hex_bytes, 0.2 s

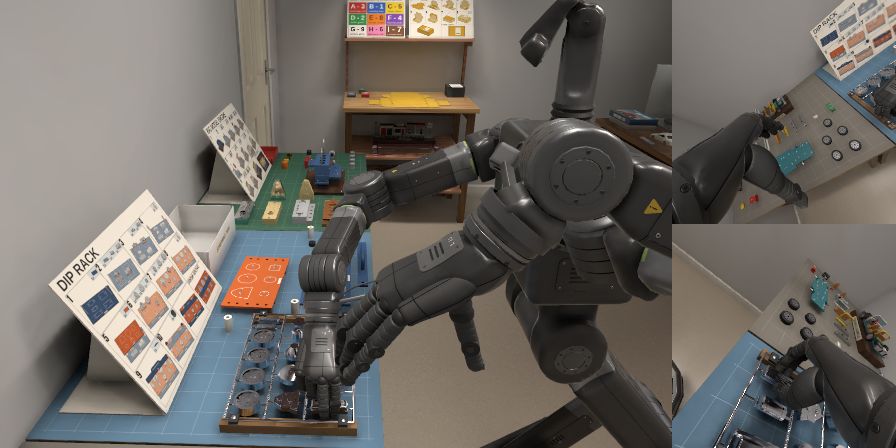R -10 653 687, 0 100 0, -3 0 -100, 13, tips 15 34 124, 24 62 125, 7 62 125, -10 41 57, -21 40 52. L 72 318 393, 0 100 0, 100 0 -3, 96, tips 15 12 123, 21 -106 124, 4 -106 125, -13 -107 122, -28 -104 102. Base. Camera 687, 0 42 91, 100 0 0

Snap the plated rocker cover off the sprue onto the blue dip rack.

80B7FE7B6800800800FFF8008008008008008008008008008008008008008008008078057FB800800800000800800800800800800800800800800800800800800800800800800
